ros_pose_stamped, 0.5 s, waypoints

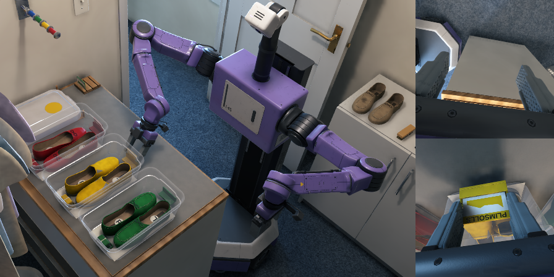R 496 -202 871, 54 0 -84, 0 100 0, 59. L 418 379 980, 0 0 -100, 100 0 0, 94. Base. Camera 1214 729 2204, -54 -43 -72, -71 70 11
right_pose: {position: {x: 0.4956, y: -0.2016, z: 0.8713}, orientation: {x: -0.002, y: 0.959, z: -0.001, w: 0.284}}
right_gripper: {position: 0.0593}
left_pose: {position: {x: 0.4184, y: 0.3787, z: 0.9796}, orientation: {x: 0.708, y: 0.707, z: 0.000, w: 0.000}}
left_gripper: {position: 0.0940}
base: {forward: 0.0000, left: 0.0000, turn_left: 0.000}

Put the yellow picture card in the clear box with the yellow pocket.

right_pose: {position: {x: 0.4955, y: -0.2015, z: 0.8721}, orientation: {x: -0.002, y: 0.959, z: -0.001, w: 0.284}}
right_gripper: {position: 0.0703}
left_pose: {position: {x: 0.4182, y: 0.3786, z: 0.9797}, orientation: {x: 0.708, y: 0.707, z: 0.000, w: 0.000}}
